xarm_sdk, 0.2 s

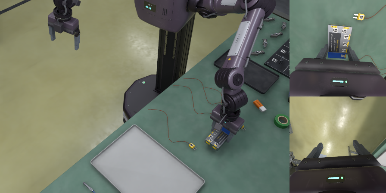R 537 -203 213, 8 -9 -99, -16 98 -10, 102. L 489 509 52, 0 0 -100, -18 -98 0, 60. Camera 1217 590 1059, -55 -33 -77, -53 85 2
right.set_servo_cartesian([537.0, -202.6, 213.1, -174.3, 3.9, -170.5])
right.set_gripper_position(785)
left.set_servo_cartesian([489.1, 509.4, 52.3, -179.9, -0.1, -10.6])
left.set_gripper_position(462)

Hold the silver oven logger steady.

right.set_servo_cartesian([533.6, -174.5, 211.4, -166.7, 7.8, -158.7])
right.set_gripper_position(711)
left.set_servo_cartesian([485.4, 498.6, 82.2, -180.0, -0.1, -21.6])
left.set_gripper_position(300)
